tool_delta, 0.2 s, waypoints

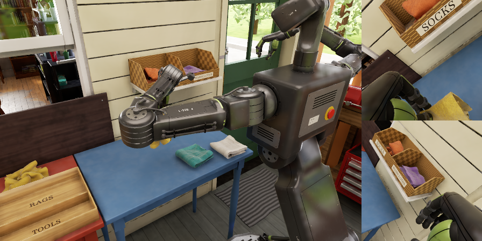R 417 300 1268, -24 97 8, -90 -25 36, 25, tips 15 27 125, 21 66 125, 4 67 125, -13 67 121, -28 69 109. L -92 451 941, -4 100 4, 58 5 -81, 1, tips 16 -35 125, 22 -51 126, 5 -51 126, -12 -47 122, -27 -49 109. Base. Camera 1536, -1 46 89, 100 2 0

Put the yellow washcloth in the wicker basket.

R500500500500500500500t500499500i500500500m500500500l500500500 L502500496500500500499t503465484i497519491m500510495r500499500l500500500 B500500500
